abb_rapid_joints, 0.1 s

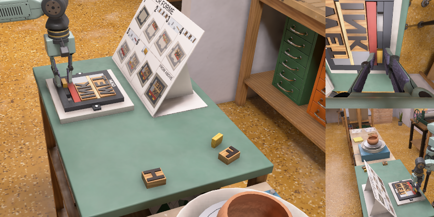R joints -101 104 71 122 68 98 70, 532 227 61, 1 0 -100, -100 9 -1, 24. Torso joints 569. Base. Camera 253 -916 713, 41 73 -55, 88 -47 4
MoveAbsJ [-100.7,103.8,71.3,121.9,68.5,97.5,70.0], vmax, fine, tool0;
g_MoveTo 24.1;
Set_torso [568.8];
Set_base [0.0,0.0,0.0];

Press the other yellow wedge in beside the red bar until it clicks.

MoveAbsJ [-100.1,104.8,70.0,120.9,67.1,98.4,70.0], vmax, fine, tool0;
Set_base [-0.2,0.0,0.0];
